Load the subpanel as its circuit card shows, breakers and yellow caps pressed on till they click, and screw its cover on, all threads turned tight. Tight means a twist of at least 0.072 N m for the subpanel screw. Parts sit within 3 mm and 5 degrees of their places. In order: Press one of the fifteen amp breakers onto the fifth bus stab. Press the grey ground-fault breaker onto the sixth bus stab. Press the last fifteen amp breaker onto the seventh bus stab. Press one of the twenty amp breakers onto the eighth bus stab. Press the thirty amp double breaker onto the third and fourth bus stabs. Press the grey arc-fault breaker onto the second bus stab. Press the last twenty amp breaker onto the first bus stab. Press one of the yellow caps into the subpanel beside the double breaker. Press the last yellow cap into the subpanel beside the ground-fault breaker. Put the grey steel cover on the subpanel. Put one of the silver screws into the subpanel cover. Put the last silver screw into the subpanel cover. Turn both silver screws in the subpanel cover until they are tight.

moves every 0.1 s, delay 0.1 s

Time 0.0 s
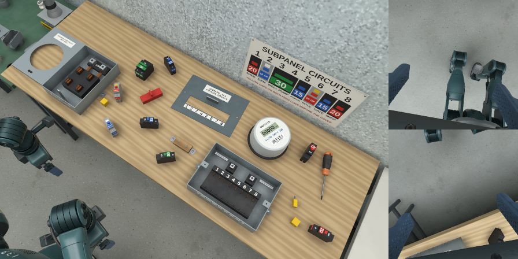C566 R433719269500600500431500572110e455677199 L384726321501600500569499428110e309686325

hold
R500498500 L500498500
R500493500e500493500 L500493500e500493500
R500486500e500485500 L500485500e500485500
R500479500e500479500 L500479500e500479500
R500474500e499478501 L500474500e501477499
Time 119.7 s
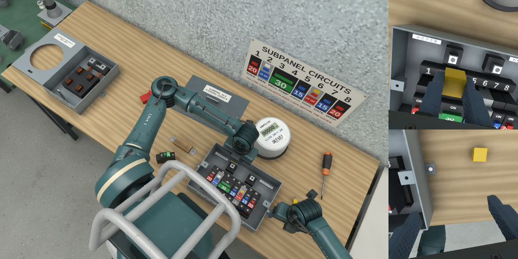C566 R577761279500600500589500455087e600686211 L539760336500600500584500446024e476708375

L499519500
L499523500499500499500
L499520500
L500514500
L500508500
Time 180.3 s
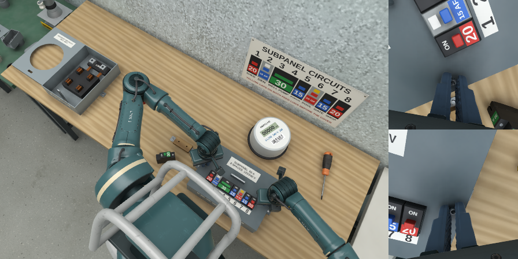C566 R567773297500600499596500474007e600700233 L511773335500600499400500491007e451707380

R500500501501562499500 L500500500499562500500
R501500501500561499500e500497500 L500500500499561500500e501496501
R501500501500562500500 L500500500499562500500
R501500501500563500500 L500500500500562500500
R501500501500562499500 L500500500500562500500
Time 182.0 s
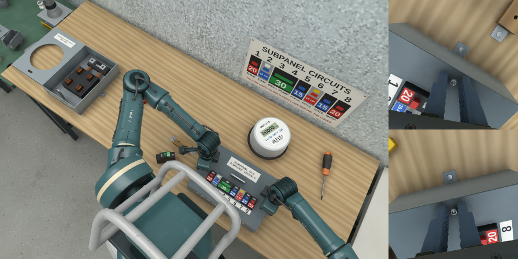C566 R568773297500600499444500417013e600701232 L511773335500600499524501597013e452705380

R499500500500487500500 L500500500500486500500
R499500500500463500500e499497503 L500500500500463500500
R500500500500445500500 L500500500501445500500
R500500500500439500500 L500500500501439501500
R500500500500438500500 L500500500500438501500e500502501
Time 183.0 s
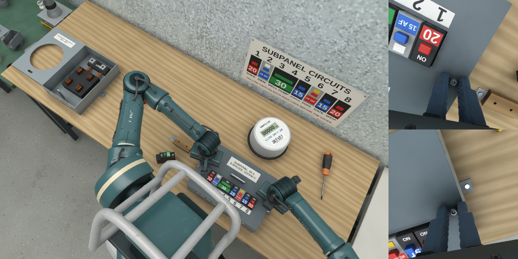C566 R567773297500600499589499454013e600700233 L511773335500600499401500512013e451707380

R500500500500439500500e500498500 L500500500500439500500
R500500500500438500500 L500500500500438501500
R500500500500439500500 L500500500500438501500
R500500500500438500500 L500500499501438501500e502503500
R500500500500438501500 L500500500501439500500
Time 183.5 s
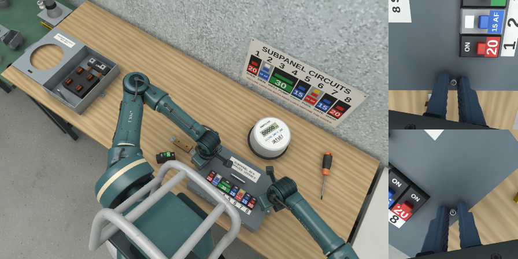C566 R567773297501600499580500560013e600700233 L511773335500600499446499416013e451709379

R500500500500439501500e500497499 L500500500501439500500
R500500500500439500500 L500500500500438500500e499502500
R500500500500438500500 L500500500500438500500
R500500500500437500500 L500500500500438500500
R500500500500438500500 L500500500500439500500e499501500
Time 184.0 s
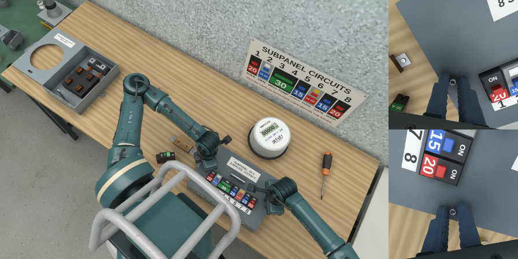C566 R567773297500600499481501598013e600700233 L511772335500600499552499415013e451711379

R500500500500439500500 L500500500500438500500
R500500500499439500500 L500500500500438500500
R500500500499438500500e500499501 L500500500500438501500
R500500500500438500500 L500500500500438501500
R500500500500451501486 L500500500501451500486
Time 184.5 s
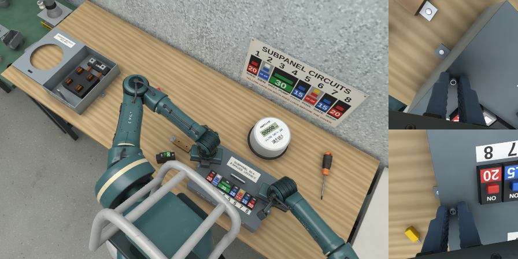C566 R567773297501600499403501526013e600700233 L511772335500600499599500510013e451712379

R500500500500475501500 L500501500501476500500
L500500500500494500500
hold
R500500500500514499500 L500500500500514500500
R500500500500538499500e499497501 L500500500500537500500e501495500
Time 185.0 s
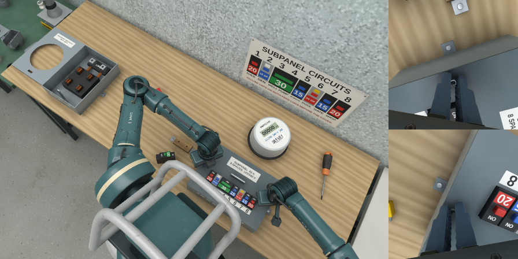C566 R567773297500600499400500494007e600700233 L511773335500600499592500540007e450713379

R500500500500555500500 L500500500500555500500
R500500500500561500500 L500500500499561500500
R500500500500562500500 L500500500499562500500
R500500500500561500500e500498501 L500500500499561500500e501495501
R500500500500561499500 L500500500500561500500
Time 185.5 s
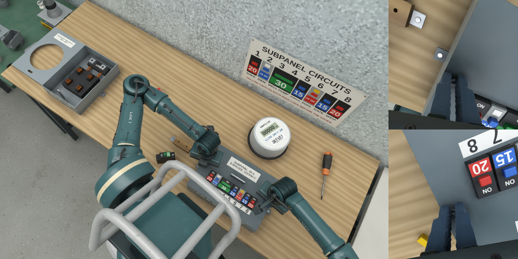C566 R567773297500600499442501581007e600700233 L511773335500600499583499444007e451711379

R500500500500561499500 L500500500500561499500
R500500500500561500500 L500500500499562499500
R500500501500562500500 L500500500499562500500e501495500
R500500501500563500500 L500500500500562500500
R500500501500562499500e500498501 L500500500500562500500
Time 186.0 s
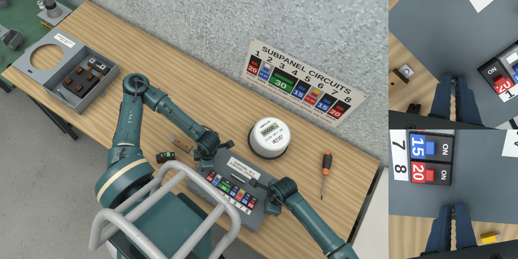C566 R567773297500600499547501588007e600701233 L511773335500600499486499401007e451709380

R500500501500562499500 L500500500499562500500
R500500501500561499500 L500500500499561500500
R500500501500562500500e500499500 L500500500500562500500
R500500501500562500500 L500500500500562500500
R500500501500562499500 L500500500499561500500e501496500
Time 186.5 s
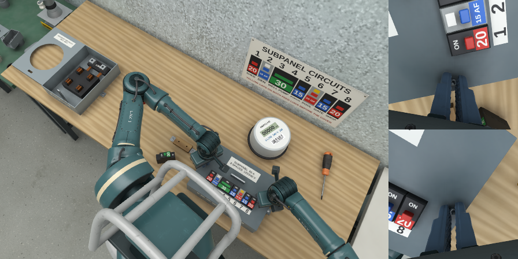C566 R567773297500600499600500496008e600700233 L511773335500600499405500469007e451708380

R500500501500562499500 L500500500499562500500
R500500501500562499500e500498500 L500500500499562500500
R500500501500561499500 L500500500499561500500
R500500501500562499500 L500500500499562500500e501496501
R500500501500562499500 L500500500500562500500
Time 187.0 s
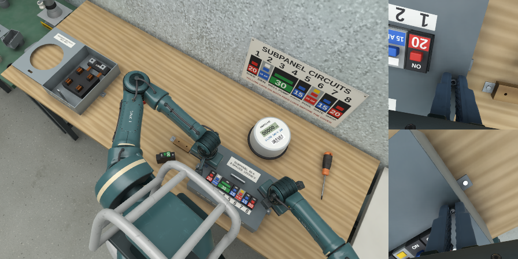C566 R567773297500600499539499408008e600700233 L511773335500600499431501572007e452706380

R500500501500562499500 L500500500500562500500
R500500501500561499500 L500500500499561500500e500497500
R500500501500548500510 L500500500499548500510
R500500500501525500506 L500500500499525500506
L500500500500507500500
